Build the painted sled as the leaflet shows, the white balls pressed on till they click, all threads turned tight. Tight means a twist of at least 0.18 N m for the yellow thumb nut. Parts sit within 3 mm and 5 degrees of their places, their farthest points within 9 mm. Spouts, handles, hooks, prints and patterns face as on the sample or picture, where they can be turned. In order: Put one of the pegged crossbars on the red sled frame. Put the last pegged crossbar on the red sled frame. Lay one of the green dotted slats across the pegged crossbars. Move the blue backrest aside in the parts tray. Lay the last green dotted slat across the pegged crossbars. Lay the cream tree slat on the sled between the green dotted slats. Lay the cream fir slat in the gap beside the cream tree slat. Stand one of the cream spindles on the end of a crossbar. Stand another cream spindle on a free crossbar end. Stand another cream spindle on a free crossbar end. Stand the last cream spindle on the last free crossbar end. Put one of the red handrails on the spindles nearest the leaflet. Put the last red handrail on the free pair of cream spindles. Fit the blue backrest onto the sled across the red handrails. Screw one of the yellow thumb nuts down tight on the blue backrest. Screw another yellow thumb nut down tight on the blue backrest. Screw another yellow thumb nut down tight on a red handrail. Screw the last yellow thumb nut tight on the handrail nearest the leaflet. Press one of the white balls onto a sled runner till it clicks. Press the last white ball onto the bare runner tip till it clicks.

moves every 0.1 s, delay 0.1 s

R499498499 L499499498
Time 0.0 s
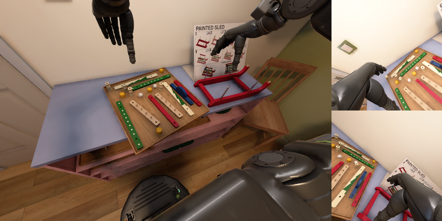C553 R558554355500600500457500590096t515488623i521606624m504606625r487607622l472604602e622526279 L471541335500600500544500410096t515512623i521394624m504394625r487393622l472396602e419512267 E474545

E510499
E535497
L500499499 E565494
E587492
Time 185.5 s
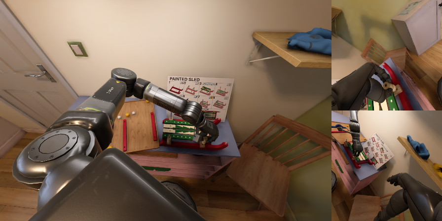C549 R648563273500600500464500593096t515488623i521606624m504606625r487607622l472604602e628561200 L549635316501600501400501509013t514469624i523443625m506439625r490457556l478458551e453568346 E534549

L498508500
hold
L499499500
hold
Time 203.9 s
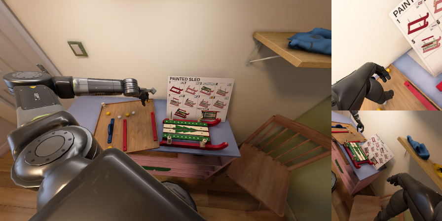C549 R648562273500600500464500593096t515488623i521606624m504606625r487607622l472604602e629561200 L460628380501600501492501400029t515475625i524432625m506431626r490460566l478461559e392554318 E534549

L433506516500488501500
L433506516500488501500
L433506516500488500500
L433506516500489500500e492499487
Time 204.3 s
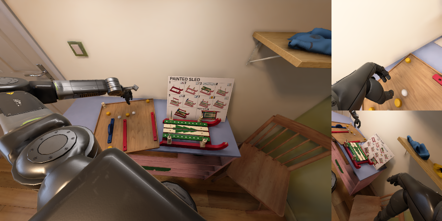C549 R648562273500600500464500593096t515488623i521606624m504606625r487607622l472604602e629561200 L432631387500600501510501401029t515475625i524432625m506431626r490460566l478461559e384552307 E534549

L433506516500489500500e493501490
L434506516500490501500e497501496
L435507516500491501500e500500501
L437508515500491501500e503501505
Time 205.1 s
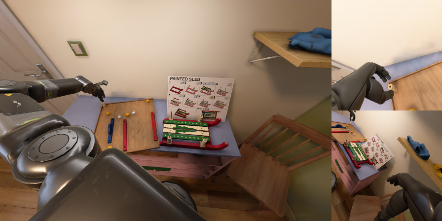C549 R648562273500600500464500593096t515488623i521606624m504606625r487607622l472604602e629561200 L379638399501600500536499407029t515475625i524432625m506431626r490460566l478461559e384553306 E534549

L495508501
L501505500
L500503499
hold
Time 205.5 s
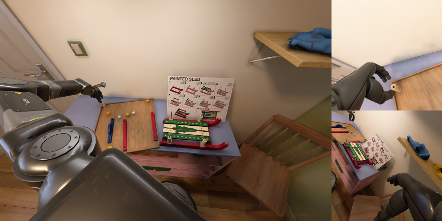C549 R648562273500600500464500593096t515488623i521606624m504606625r487607622l472604602e629561200 L375642400500600500537500407029t515475625i524432625m506431626r490460566l478461559e386554309 E534549

hold
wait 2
L502498500
L503498500
L503498500
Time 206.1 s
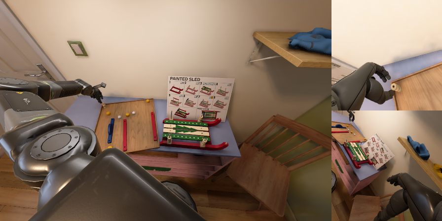C549 R648562273500600500464500593096t515488623i521606624m504606625r487607622l472604602e629561200 L375642400500600500537500407029t515475625i524432625m506431626r490460566l478461559e386554310 E534549

L502499499
hold
hold
hold
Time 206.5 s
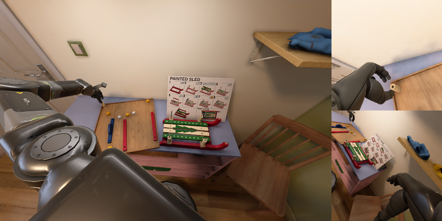C549 R648562273500600500464500593096t515488623i521606624m504606625r487607622l472604602e629561200 L376642400500600500538500407029t515475625i524432625m506431626r490460566l478461559e386554310 E534549

L501503500
L502508499
L502512500500501500500
L501514500
L500514499
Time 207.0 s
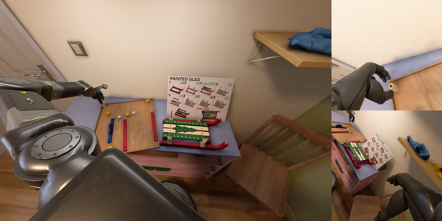C549 R648562273500600500464500593096t515488623i521606624m504606625r487607622l472604602e629561201 L376646400500600500537500407029t515475625i524432625m506431626r490460566l478461559e387554311 E534549

L501512499
L500510499
L501507500
L500504500
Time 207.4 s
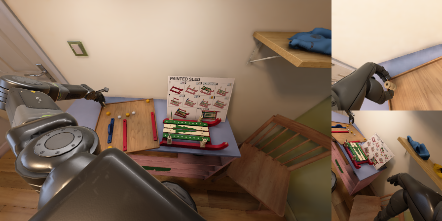C549 R648562273500600500464500593096t515488623i521606624m504606625r487607622l472604602e629561200 L376651400500600500537500407029t515475625i524432625m506431626r490460566l478461559e389556314 E534549

hold
hold
hold
L501499499t500493500i500505500m500506500
hold
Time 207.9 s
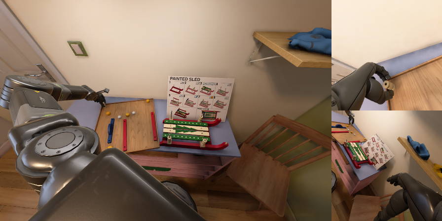C549 R648562273500600500464500593096t515488623i521606624m504606625r487607622l472604602e629561200 L376653400500600500537500407029t515475625i524432625m506431626r490460566l478461559e390557315 E534549

Lt500493499i500505500m500506499
Lt500494499i500505500m500506499
Lt500499500i500505500m500501500
Li500505500
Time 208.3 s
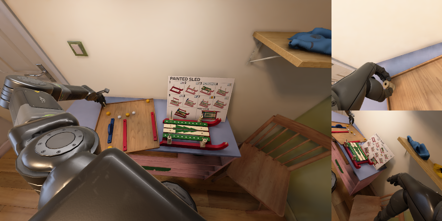C549 R648562273500600500464500593096t515488623i521606624m504606625r487607622l472604602e629561200 L376653400500600500537500407016t515468625i524438625m506437626r490460566l478461559e390557315 E534549

Li499506500
Lt500495499i499501500m500502499
Lt501491497i499502499m500505498r500499499l501500499
Lt501491498m500504499r500500497l501500497
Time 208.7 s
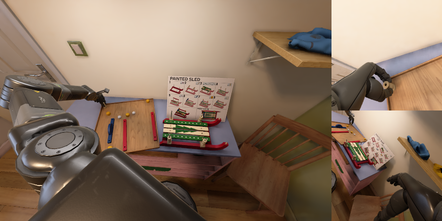C549 R648562273500600500464500593096t515488623i521606624m504606625r487607622l472604602e629561200 L376653400500600500537500407015t515469625i524441626m506437626r490460566l478461559e390556315 E534549

Lt501492498
Lt501492498i499504498m500505498r500500497
Lt501491498r500500497l500500498
Ll500500498
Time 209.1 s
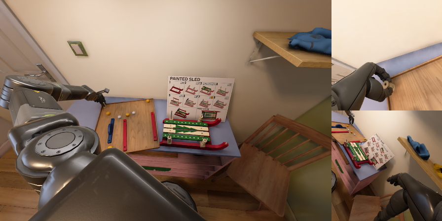C549 R648562273500600500464500593096t515488623i521606624m504606625r487607622l472604602e629561200 L376653400500600500537500407014t515468625i524441625m507437626r490460563l479460556e390556315 E534549

Lr500500497l501499498
Lt501491497r500499497l501499498
L502499499
L510497497500501500500r500499498l500500498
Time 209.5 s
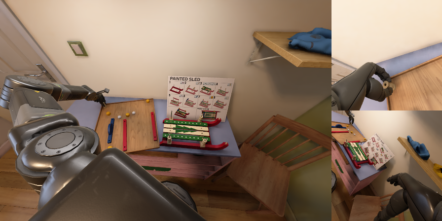C549 R648562273500600500464500593096t515488623i521606624m504606625r487607622l472604602e629561200 L376653400500600500537500407014t515468625i524441625m507437625r490460559l479459554e390556315 E534549

L521493494500502500500
L534488490500503500500
L543485487500505500500r500499499l500499499
L552482484500506500500
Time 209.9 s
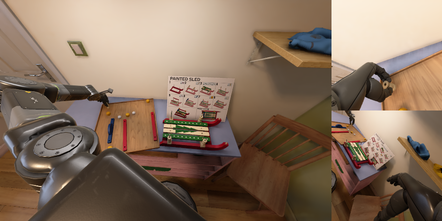C549 R648562273500600500464500593096t515488623i521606624m504606625r487607622l472604602e629561200 L386650397500600500534500406014t515468624i524441625m507437625r490459558l479460552e388555312 E534549

L557481483500507500500t501489497m499506498r500499499
L561480482500509500500t501488497i499505499r499499499
L560481483500509500500
Re500499500 L560482482499509499500r500499499e499503498
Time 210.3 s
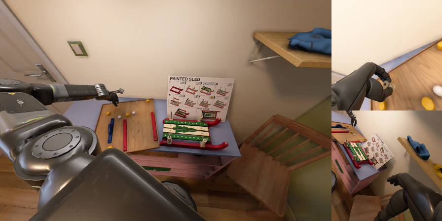C549 R648562273500600500464500593096t515488623i521606624m504606625r487607622l472604602e629561201 L410642390499600501523501403013t515467624i523441625m506437626r490458557l478458551e384552307 E534549

L560482482499510499500m500507497r500499499
L560481483500510500500
L560482482500510500500
L560481483500510500500
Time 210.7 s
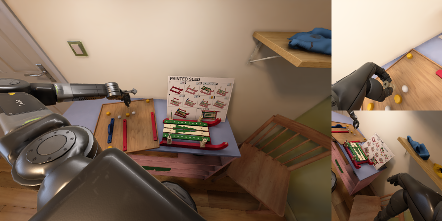C549 R648562273500600500464500593096t515488623i521606624m504606625r487607622l472604602e629561200 L435635383500600501510501400013t515467624i523441625m506438625r490457556l478458551e385553308 E534549

L560481483499510500500
L561481482499510500500
L561481482499510499500
L559481483500509499500e525500529
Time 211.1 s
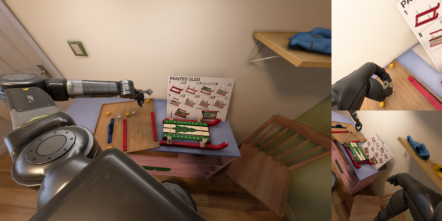C549 R648562273500600500464500593096t515488623i521606624m504606625r487607622l472604602e629561200 L460627376500600500495500400013t515467625i523441625m506438625r490457556l478458551e390554316 E534549

L559482483500509500500
L560481483500509500500
L559482482500508500500
L556483483500507499500
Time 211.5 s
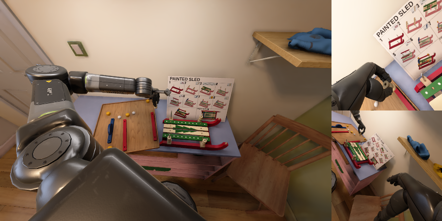C549 R648562273500600500464500593096t515488623i521606624m504606625r487607622l472604602e628561200 L485620369500600500482500402013t515467625i523441625m506438625r490457556l478458551e402554328 E534549

L551487484500506499500e540495525
L541493488500505500500
L529499491500503500500
L515505494t500488496
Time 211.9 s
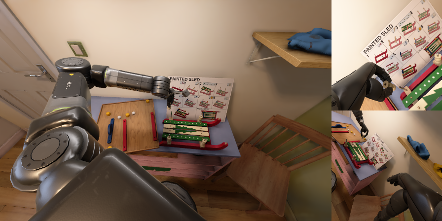C549 R648563273500600500464500593096t515488623i521606624m504606625r487607622l472604602e628561200 L504616364500600501474501403013t515467625i523441625m506438625r490457556l478458551e418553338 E534549

L504507498
L498505500
L498503500
hold
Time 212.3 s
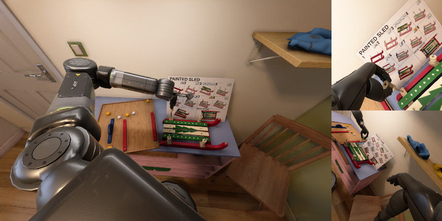C549 R648562273500600500464500593096t515488623i521606624m504606625r487607622l472604602e628561200 L507618363500600501474501403013t515467624i523441625m506438625r490457556l478458551e422554340 E534549

hold
hold
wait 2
L497499499
L496499499
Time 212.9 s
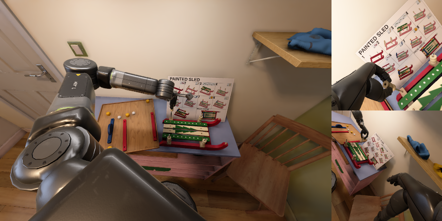C549 R648562273500600500464500593096t515488623i521606624m504606625r487607622l472604602e628561200 L507619363500600500474500403013t515467624i523441625m506438625r490457556l478458551e422555340 E534549

hold
hold
hold
L499501499501501499500
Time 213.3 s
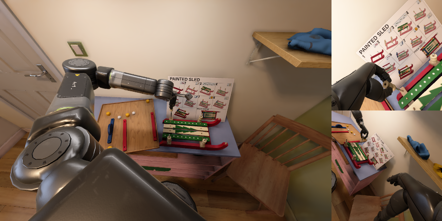C549 R648562273500600500464500593096t515488623i521606624m504606625r487607622l472604602e628561200 L506619363500600500474501403013t515467624i523441625m506438625r490457556l478458551e421555340 E534549

L499503498
L499503498501501499500
L499502499
L499502500
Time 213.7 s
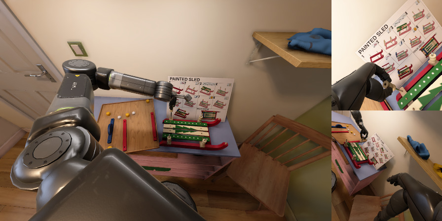C549 R648562273500600500464500593096t515488623i521606624m504606625r487607622l472604602e628561200 L506620362501600502473502404013t515467624i523441625m506438625r490457556l478458551e421555340 E534549

L499503500
hold
L499502499
L499504499
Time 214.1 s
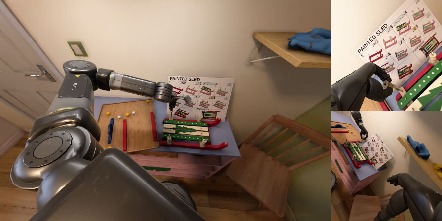C549 R648562273500600500464500593096t515488623i521606624m504606625r487607622l472604602e628561200 L506621362502600502473502404013t515467624i523441625m506438625r490457556l478458551e421556340 E534549

L499505499t500489497
L499503499
hold
hold
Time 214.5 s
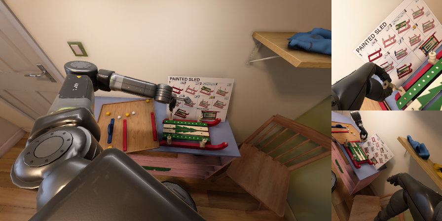C549 R648562273500600500464500593096t515488623i521606624m504606625r487607622l472604602e628561200 L506623362502600502473502404013t514467624i523441625m506438625r490457556l478458551e421557340 E534549

hold
L499510500
L499521500
L499531499
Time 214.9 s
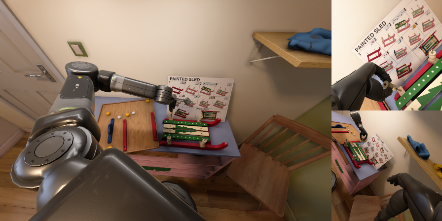C549 R648562273500600500464500593096t515488623i521606624m504606625r487607622l472604602e628561200 L506626362501600502473502404013t514467624i523441625m506438625r490457556l478458551e421557340 E534549

L499533499e508511502
L499530500
L499523499
L498512499
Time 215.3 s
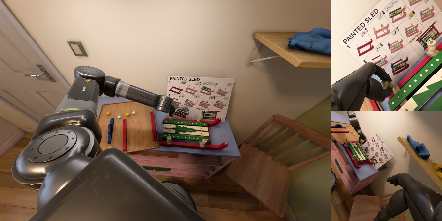C549 R648562273500600500464500593096t515488623i521606624m504606625r487607622l472604602e628561200 L506639362501600502473502404013t514467624i523441625m506438625r490457556l478458551e424562340 E534549

hold
hold
hold
Lt500492498i500504499m500505499
L499499499t500497499i500501499m500502499
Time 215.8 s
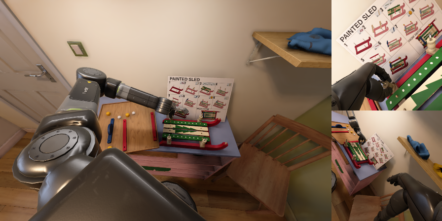C549 R648562273500600500464500593096t515488623i521606624m504606625r487607622l472604602e628561200 L506641362502600502473502404013t514467624i523441625m506438625r490457556l478458551e424564341 E534549

L499498499t500501500i500499500m500499500
L499498500t500501500i499498500m500499500
L499498500t500502500i499498500m500498500
Lt500502500i500498500m500498500
Lt500506500i500493500m500494500r500501501l500501501
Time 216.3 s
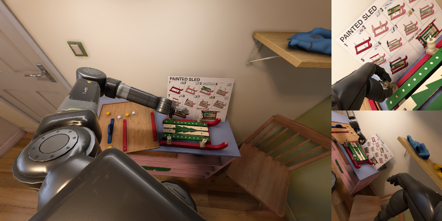C549 R648562273500600500464500593096t515488623i521606624m504606625r487607622l472604602e628561200 L506641362501600502473502404017t514469625i523439626m506435626r490457556l478458551e424563341 E534549

Li500493500m500495500r500500503l500501504
Lt501504500m500498500r500501504l500501503
Lr500501503l501501506
L498494500r500503504
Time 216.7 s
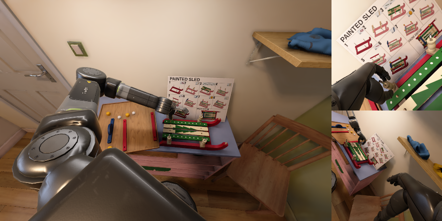C549 R648562273500600500464500593096t515488623i521606624m504606625r487607622l472604602e628561200 L506640362501600502473502404029t514475625i523432625m506430626r490458559l478460554e424563341 E534549

L497486501500502500500r500502504
L492482505500507500500r500502503l500500502
L483487513500515500500r500500502
L475496518500522500500r500500502l500501501
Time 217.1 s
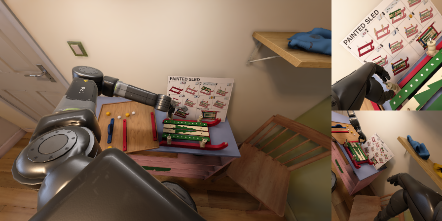C549 R648562273500600500464500593096t515488623i521606624m504606625r487607622l472604602e628561200 L505636363501600502469502405029t515475624i523432625m506431626r490460564l479460559e421561340 E534549

L471506518500527500500
L469512512499529500500
L468515503499530501500r500499501
L470513494500530500500
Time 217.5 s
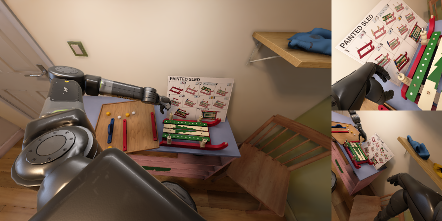C549 R648562273500600500464500593096t515488623i521606624m504606625r487607622l472604602e628561200 L494638370501600500437501422029t515475624i523432625m506431626r490460565l478461560e408558332 E534549

L475510486501527500500e482492487
L478508483501525500500
L480509481500523501500
L480510479500523501500
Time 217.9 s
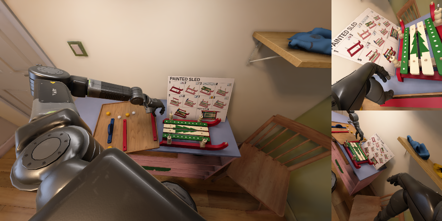C549 R648562273500600500464500593096t515488623i521606624m504606625r487607622l472604602e628561200 L483643365501600500412501452029t515475624i523432625m506431626r490460566l478461560e400555326 E534549

L482512480500520500500
L485514483500516500500
L490514489500510500500
L495512495
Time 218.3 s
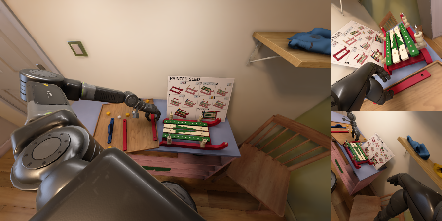C549 R648562273500600500464500593096t515488623i521606624m504606625r487607622l472604602e629561200 L476648358500600500403500478029t515475624i523432625m506431626r490460566l478461560e397555323 E534549

L499508499
L501504500
hold
hold
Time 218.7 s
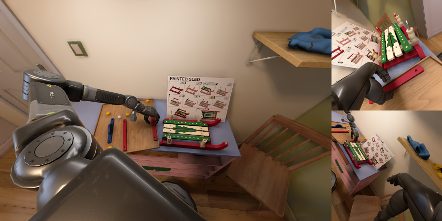C549 R648562273500600500464500593096t515488623i521606624m504606625r487607622l472604602e628561200 L475652357500600500402500481029t515475624i523432625m506431626r490460566l478461560e397556324 E534549

hold
hold
hold
L501500500
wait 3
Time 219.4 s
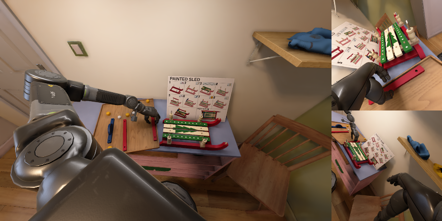C549 R648562273500600500464500593096t515488623i521606624m504606625r487607622l472604602e628561200 L475652357500600500402500481029t515475624i523432625m506431626r490460566l478461560e398557324 E534549

L498504499500501500500
L496509498
L497510499
L499509500
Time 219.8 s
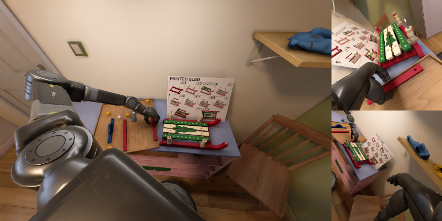C549 R648562273500600500464500593096t515488623i521606624m504606625r487607622l472604602e628561200 L474654357500600500402500482029t515475624i523432625m506431626r490460566l478461560e398557325 E534549

L500506500
L500505499
L498503499
L496502499
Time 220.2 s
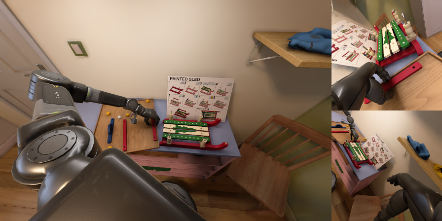C549 R648562273500600500464500593096t515488623i521606624m504606625r487607622l472604602e628561200 L474657357500600500402500482028t515475624i523432625m506431626r490460566l478461560e399558325 E534549

L491502498i501499500
L487502497
L485502497
L485501497
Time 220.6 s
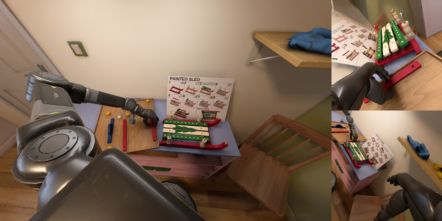C549 R648562273500600500464500593096t515488623i521606624m504606625r487607622l472604602e628561200 L472657356501600500402501482029t515475624i524431625m506431625r490460566l478461560e398558324 E534549

L484501497
L484501497
L485501497
L486501497
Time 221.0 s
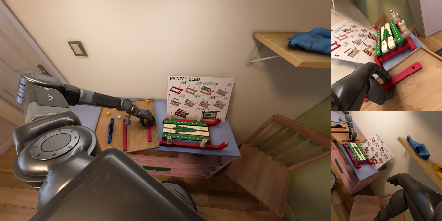C549 R648562273500600500464500593096t515488623i521606624m504606625r487607622l472604602e628561200 L466657355501600500402501482029t515475624i524431625m506431625r490460566l478461560e394558321 E534549

L491501498m500501500
hold
hold
L498493499
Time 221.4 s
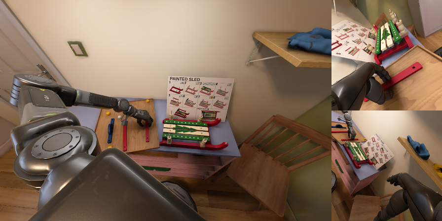C549 R648562273500600500464500593096t515488623i521606624m504606625r487607622l472604602e629561200 L463657355501600501402501482029t515475624i524431625m506431625r490460566l478461560e393557319 E534549

L498485499
L500481500
L500483500
L500490500m500499500
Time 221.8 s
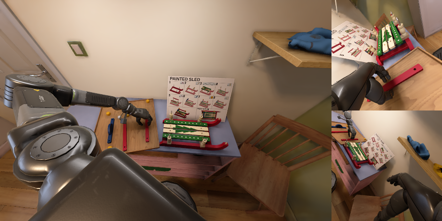C549 R648562273500600500464500593096t515488623i521606624m504606625r487607622l472604602e629561200 L462653354500600500402500482028t515475624i524431625m506432625r490460566l478461560e391556316 E534549

hold
hold
L500499500
hold
Lt500501500i500499501m500501500
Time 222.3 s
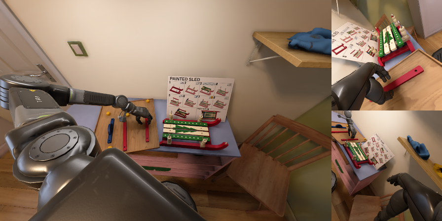C549 R648562273500600500464500593096t515488623i521606624m504606625r487607622l472604602e629561200 L462650354500600500402500482029t515475624i524431625m506431625r490460566l478461560e390555315 E534549

Lt500509501i499489502m499509494
Lt500522502i497476502m499522477
Lt500531499i495470499m500523461
Lt500529497i492474496m501513460
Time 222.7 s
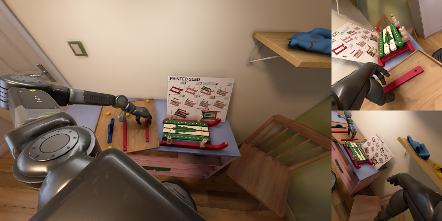C549 R648562273500600500464500593096t515488623i521606624m504606625r487607622l472604602e629561200 L462650354500600500402500482043t515489626i522414628m504448611r490460566l478461560e390555315 E534549

Lm501504472
Lm500500488
Lm500501495
hold
